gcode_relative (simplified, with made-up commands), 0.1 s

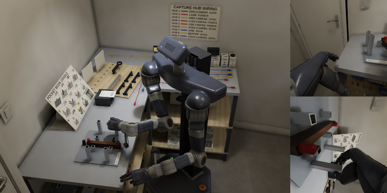R 391 -175 103, -46 -70 -55, 79 -61 11, 15, tips 14 31 124, 23 61 125, 6 61 125, -10 43 56, -22 42 51. L 501 175 38, 15 -58 -80, -95 15 -28, 96, tips 15 12 123, 23 -106 124, 6 -106 125, -10 -40 66, -21 -39 60. Base. Camera 925 1011 1260, -44 -67 -60, -82 57 -5

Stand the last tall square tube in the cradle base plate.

T1 G91 G1 X0.0 Y0.0 Z0.0 A0.0 B0.0 C0.0 S4.6
T1 M100 (thumb) -1.3 -11.6 3.8
T1 M100 (index) 0.4 5.2 1.7
T1 M100 (middle) 0.6 4.0 1.1
